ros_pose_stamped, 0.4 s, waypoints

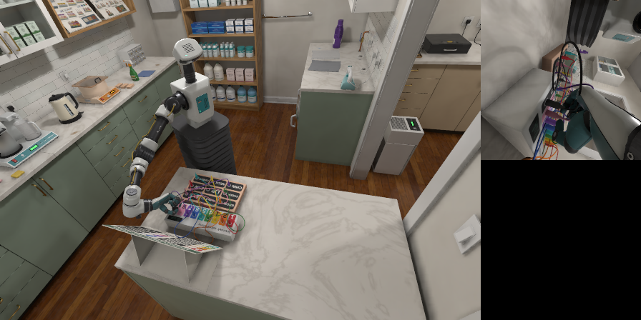R 455 -495 972, 76 44 -47, -50 87 0, 5, tips 17 32 106, 18 62 108, 6 43 74, -10 41 66, -22 39 60. Base. Camera 1207 -682 1898, -57 46 -68, 69 72 -9
pose: {position: {x: 0.4551, y: -0.4951, z: 0.9719}, orientation: {x: -0.222, y: 0.829, z: 0.133, w: 0.495}}
gripper: {position: 0.0054}
thumb: {thumb_x: 0.0175, thumb_y: 0.0323, thumb_z: 0.1063}
index: {index_x: 0.0180, index_y: 0.0621, index_z: 0.1080}
middle: {middle_x: 0.0063, middle_y: 0.0433, middle_z: 0.0743}
ring: {ring_x: -0.0102, ring_y: 0.0406, ring_z: 0.0658}
little: {little_x: -0.0216, little_y: 0.0391, little_z: 0.0597}
base: {forward: 0.0000, left: 0.0000, turn_left: 0.000}

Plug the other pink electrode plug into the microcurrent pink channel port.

pose: {position: {x: 0.3972, y: -0.5289, z: 1.0252}, orientation: {x: -0.222, y: 0.829, z: 0.133, w: 0.495}}
gripper: {position: 0.0055}
thumb: {thumb_x: 0.0174, thumb_y: 0.0324, thumb_z: 0.1063}
index: {index_x: 0.0174, index_y: 0.0618, index_z: 0.1080}
middle: {middle_x: 0.0063, middle_y: 0.0433, middle_z: 0.0744}
ring: {ring_x: -0.0103, ring_y: 0.0407, ring_z: 0.0660}
little: {little_x: -0.0213, little_y: 0.0391, little_z: 0.0597}
base: {forward: 0.0000, left: 0.0001, turn_left: 0.000}
